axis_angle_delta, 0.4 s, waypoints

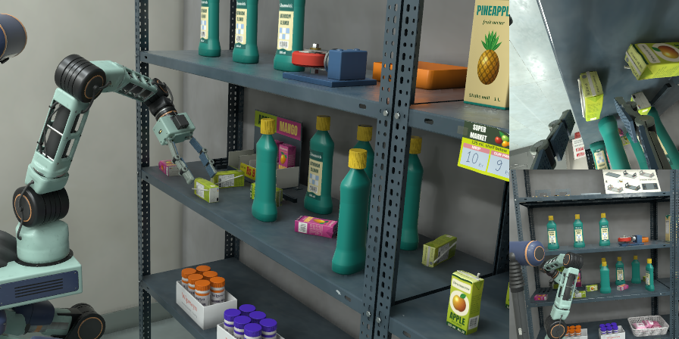R 437 -100 67, 19 -68 -70, 98 21 6, 67. Base. Camera -351 -1632 532, 52 82 -25, 85 -53 3

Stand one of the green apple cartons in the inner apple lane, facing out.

position: 0.5 -0.4 -3.2; rotation: 0.79 0.62 -0.05 8.6
